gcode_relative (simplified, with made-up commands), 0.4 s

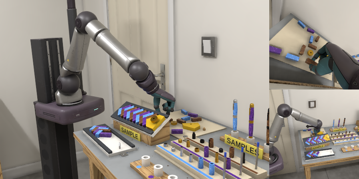R 584 89 916, 0 0 -100, 46 89 0, 3, tips 15 33 124, 16 58 125, 6 44 68, -10 40 61, -21 40 55. Base. Camera 1246 -856 1295, -64 74 -22, 76 65 -4

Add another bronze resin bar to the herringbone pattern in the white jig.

G91 G1 X-16.4 Y-42.7 Z69.2 A0.0 B-0.1 C-7.0 S0.0
M100 (middle) 0.1 0.2 -3.0
M100 (ring) 0.2 0.9 -2.6
M100 (little) -0.8 1.1 -2.3
